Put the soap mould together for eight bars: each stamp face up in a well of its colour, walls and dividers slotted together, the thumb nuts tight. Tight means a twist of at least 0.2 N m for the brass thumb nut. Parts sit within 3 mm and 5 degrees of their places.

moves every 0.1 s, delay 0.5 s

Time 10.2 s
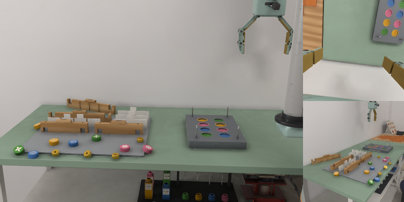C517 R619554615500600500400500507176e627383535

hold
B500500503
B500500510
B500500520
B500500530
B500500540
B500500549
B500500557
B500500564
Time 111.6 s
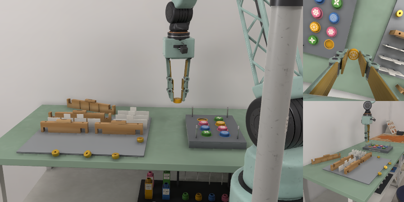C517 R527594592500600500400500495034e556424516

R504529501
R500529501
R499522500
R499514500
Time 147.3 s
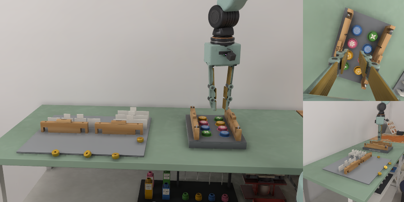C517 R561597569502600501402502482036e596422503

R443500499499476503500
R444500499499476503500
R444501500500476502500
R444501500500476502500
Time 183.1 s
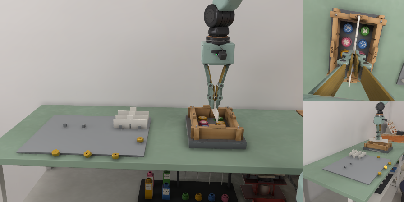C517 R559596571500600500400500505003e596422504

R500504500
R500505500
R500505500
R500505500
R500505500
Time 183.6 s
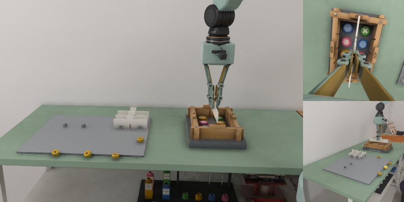C517 R559597572500600500400500506003e596422505

R500505500
R500505500
R500505500
R500505500
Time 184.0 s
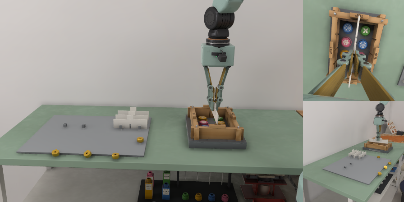C517 R559599571500600500400500506003e595423506

R500505500
R500505500
R500505500
R500505500
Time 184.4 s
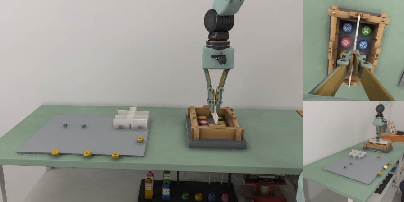C517 R559601571500600500400500506003e594424508

R500505500
R500505500
R500505500
R500505500
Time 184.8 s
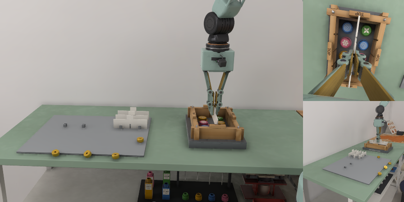C517 R559603571500600500400500506003e593425509

R500505500
R500505500
R500505500
R500505500
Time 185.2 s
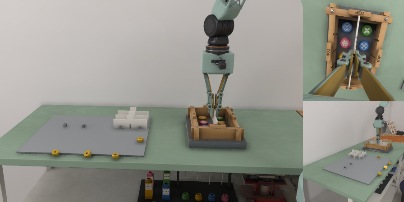C517 R559606571500600500400500506003e593426511

R500505500
R500505500
R500505500
R500504500
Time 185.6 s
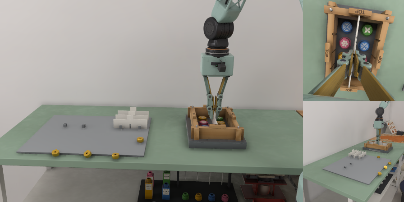C517 R559608572500600500400500506003e592427513

R500502500
R500501500
hold
hold
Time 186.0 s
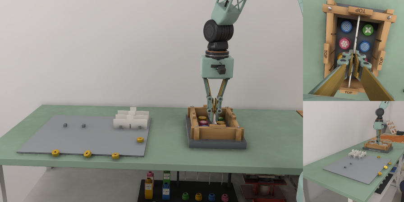C517 R559610572500600500400500506003e591428514

R500501500500500500510
R500501500500500500508
hold
hold
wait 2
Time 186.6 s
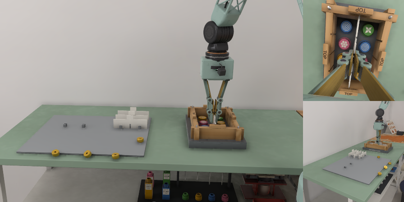C517 R559611571500600500400500506003e590428515

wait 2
R500495500
R500488500
R500479500
R500474500500500500508
R497474501499499500500
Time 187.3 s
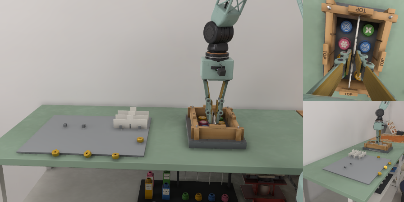C517 R559611571500600500400500506014e590428515

R490477504499498500500
R476483511499493500500
R464488516500487500500
R456494520500480500500
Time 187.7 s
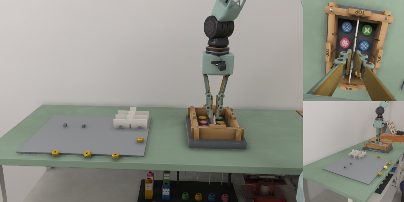C517 R559605572500600500400500506014e592426511

R451496521500475500500
R449499523500472501500
R449501522500472501500
R449501522500472502500
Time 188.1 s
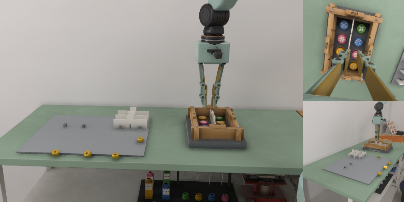C517 R552595574500600500400500498022e594423506

R449501522501472502500
R450502523501472502500
R449502522501471502500
R449502523501471502500
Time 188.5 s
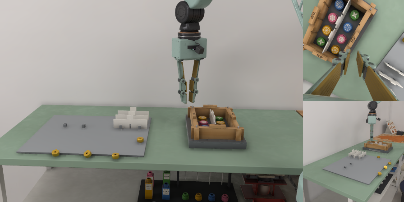C517 R531593584501600499408501461022e582429512

R449501522501472502500
R449503523501472503500
R450506522501473503500
R454510520501477502500
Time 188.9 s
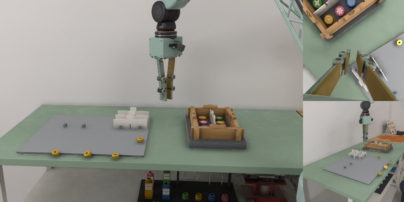C517 R509594593502600499433500426022e569437520

R459515518501482502500
R470519514502489502500
R480520509502495502500
R490517504
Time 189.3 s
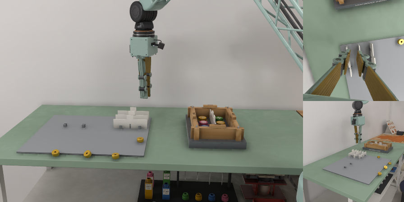C517 R487594603502600499470499405022e556448528

R497512503
R500505501
hold
hold
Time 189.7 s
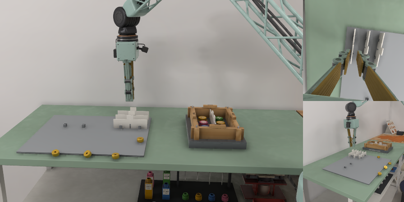C517 R471600609502600499493499400022e544461535

hold
R500505500
R500509499
R500516499
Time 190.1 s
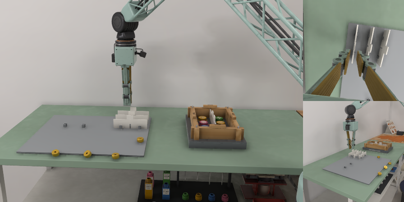C517 R469604610501600500493500400022e541464536

R501519500501500501500
R500520501
R500517500
R500513500
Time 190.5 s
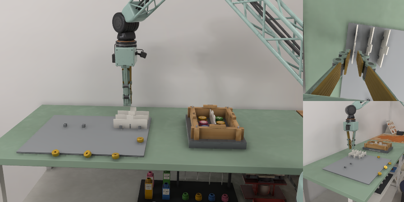C517 R469606610500600500493500400022e542464536

R500508500
R500503500
hold
hold
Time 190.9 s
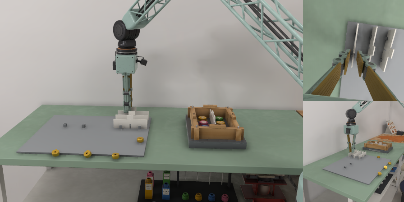C517 R469614610500600501493501400022e540466538

R500500500500500500478
hold
hold
hold
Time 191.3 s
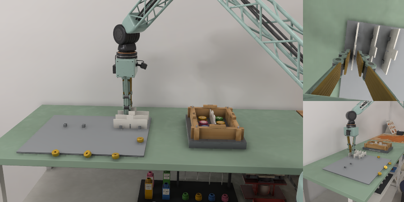C517 R469617610500600501493501400022e539468539

hold
hold
hold
hold
R500495500
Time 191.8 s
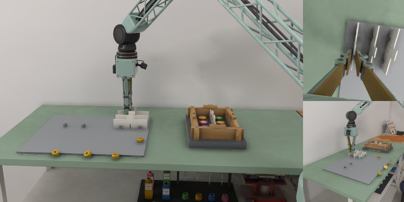C517 R469617610500600501493501400006e539468539

R500488500
R500479500
R500472500
R501464499
R504460499
R514465496
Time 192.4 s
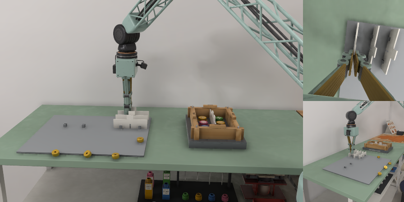C517 R469616610500600501493501400003e539468538

R526471493
R539479489
R547486486
R551493485
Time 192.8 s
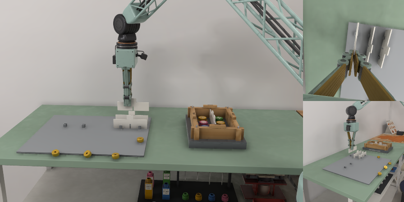C517 R470604610499600501493501400003e543462535

R552497485
R552499485
R552499485
R552500485498499498500
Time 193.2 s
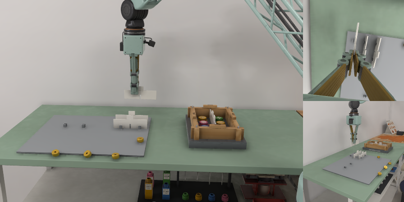C517 R480591607499600502493502400003e552451529

R552500485
R552500485
R552500484
R551502485
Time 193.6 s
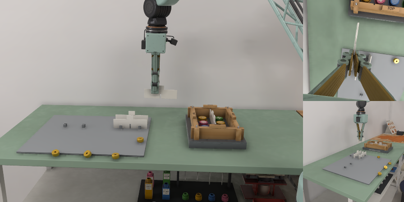C517 R503589601498600502493502400003e567440523

R550504486
R545507487
R537510490
R524515494
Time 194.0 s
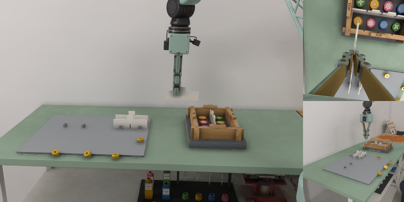C517 R525589594498600501494501400003e580432517

R513518496
R504516499
R501511500
R500505500
